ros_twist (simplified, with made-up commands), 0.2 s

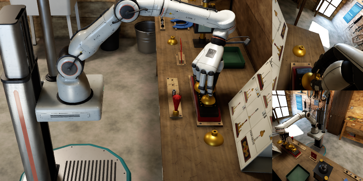R 662 -125 126, 1 -1 -100, -60 -80 0, 16, tips 20 47 176, 34 84 178, 9 84 178, -14 60 80, -31 60 72. Base. Camera 325 -1452 1040, 1 82 -57, 100 -2 -1

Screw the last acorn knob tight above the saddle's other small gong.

twist: {linear: {x: 0.000, y: 0.000, z: 0.000}, angular: {x: 0.00, y: 0.00, z: -1.33}}
gripper: {position: 0.001}
thumb: {thumb_x: 0.000, thumb_y: 0.000, thumb_z: 0.000}
index: {index_x: 0.000, index_y: 0.000, index_z: 0.000}
middle: {middle_x: 0.001, middle_y: -0.004, middle_z: -0.005}
ring: {ring_x: -0.002, ring_y: 0.006, ring_z: -0.004}
little: {little_x: 0.000, little_y: 0.000, little_z: 0.000}
cmd_vel: {linear: {x: 0.000, y: 0.000}, angular: {z: 0.00}}
